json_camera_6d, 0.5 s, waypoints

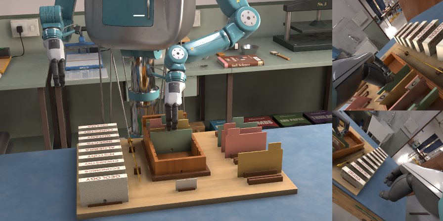R -340 -94 1529, 3 93 36, 17 35 -92, 25, tips 15 27 125, 21 66 125, 4 67 125. L 13 49 1477, -3 95 30, -4 -30 95, 0, tips 16 -41 123, 20 -54 125, 4 -53 123. Base. Camera 690, -3 -93 -36
{"right": {"position": [-0.340, -0.094, 1.529], "rotation": [0.985, -0.086, 0.150, 0.170, 0.346, -0.923], "gripper": 0.025, "thumb": [0.015, 0.027, 0.125], "index": [0.021, 0.066, 0.125], "middle": [0.004, 0.067, 0.125]}, "left": {"position": [0.013, 0.049, 1.477], "rotation": [-0.999, -0.022, -0.044, -0.035, -0.300, 0.953], "gripper": 0.000, "thumb": [0.016, -0.041, 0.123], "index": [0.020, -0.054, 0.125], "middle": [0.004, -0.053, 0.123]}, "base": [0.000, 0.000, 0.000]}

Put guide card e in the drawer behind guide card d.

{"right": {"position": [-0.340, -0.094, 1.529], "rotation": [0.985, -0.086, 0.149, 0.170, 0.346, -0.923], "gripper": 0.025, "thumb": [0.015, 0.026, 0.124], "index": [0.021, 0.067, 0.125], "middle": [0.004, 0.067, 0.125]}, "left": {"position": [0.014, 0.029, 1.469], "rotation": [-0.998, -0.023, -0.054, -0.045, -0.306, 0.951], "gripper": 0.005, "thumb": [0.016, -0.037, 0.124], "index": [0.020, -0.058, 0.125], "middle": [0.004, -0.057, 0.124]}, "base": [0.000, 0.000, 0.000]}
